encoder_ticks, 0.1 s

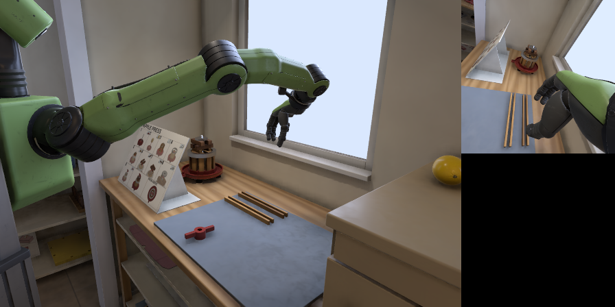R joints -37 125 53 75 106, 504 -497 301, -8 17 -98, 79 61 4, 50, tips 15 15 124, 24 79 125, 6 80 125, -10 40 66. Torso joints 638. Camera -400 -723 529, 88 37 -28, 39 -92 0
1628,3475,2649,2904,3250,50,15,15,124,24,79,125,6,80,125,-10,40,66,638

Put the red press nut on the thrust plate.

1628,3476,2649,2904,3250,49,15,14,124,24,79,125,6,80,125,-10,40,67,638
